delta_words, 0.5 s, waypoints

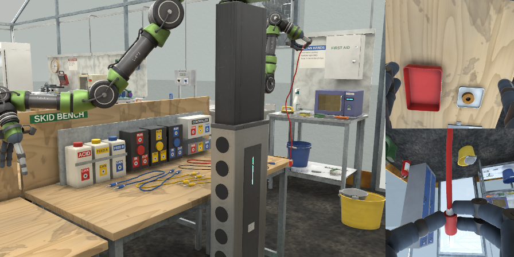R 612 -115 2045, 61 66 44, -62 4 79, 7, tips 0 -12 126, 12 11 130, -12 13 130. L -605 325 1204, 0 100 0, 75 0 -66, 126, tips 0 75 145, 12 -74 147, -12 -74 147. Base. Camera 546, 0 16 99, 100 0 0

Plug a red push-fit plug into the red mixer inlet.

R right 0 close 7t500513492i500489493m500487493 L right 0 B500500500
